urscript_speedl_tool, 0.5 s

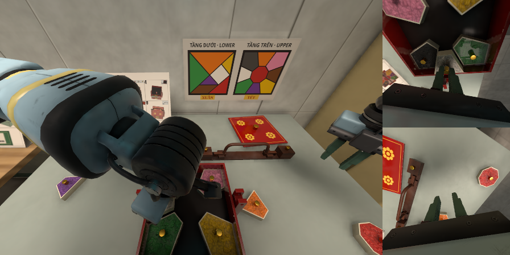R 383 288 198, 0 100 0, 63 0 -78, 29. L -77 325 118, -27 96 12, -38 1 -93, 13. Base. Head 0 41. Camera 450, 0 66 75, 100 0 0

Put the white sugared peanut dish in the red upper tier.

speedl(in_tool([0.000, 0.000, 0.000, 0.00, 0.00, 0.00]), a=5) # right
rq_move(189) # right
speedl(in_tool([0.007, 0.000, 0.024, 0.00, 0.00, 0.00]), a=5) # left
rq_move(255) # left
set_base([0.000, 0.000, 0.000])
set_head([0.00, 0.00])
